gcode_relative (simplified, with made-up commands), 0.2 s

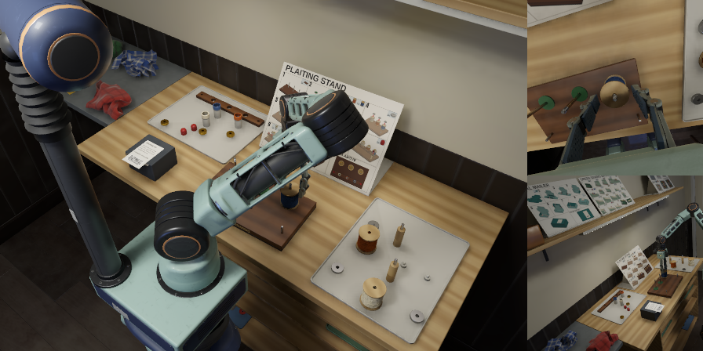R 458 28 111, -1 1 -100, 5 -100 -1, 69. Base. Camera -345 -496 1103, 56 43 -71, 60 -80 -1

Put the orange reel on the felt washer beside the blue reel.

G91 G1 X1.4 Y-16.2 Z27.2
